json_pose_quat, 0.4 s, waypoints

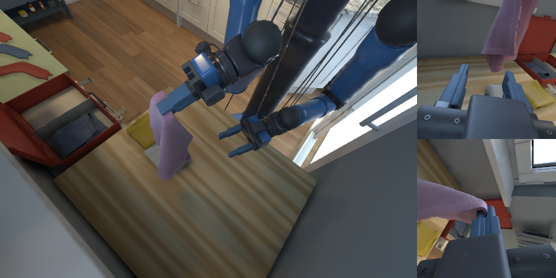R 588 -52 1167, 83 -33 -46, 42 -17 89, 3. L 468 65 987, 91 -41 -11, -41 -91 1, 55. Base. Camera 731 136 1483, -42 -22 -88, -65 75 12
{"right": {"position": [0.588, -0.052, 1.167], "rotation": [0.432, 0.706, 0.479, 0.293], "gripper": 0.003}, "left": {"position": [0.468, 0.065, 0.987], "rotation": [0.143, 0.728, -0.155, 0.652], "gripper": 0.055}, "base": [0.000, 0.000, 0.000]}

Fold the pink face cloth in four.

{"right": {"rotation": [0.431, 0.706, 0.478, 0.294], "gripper": 0.000}}
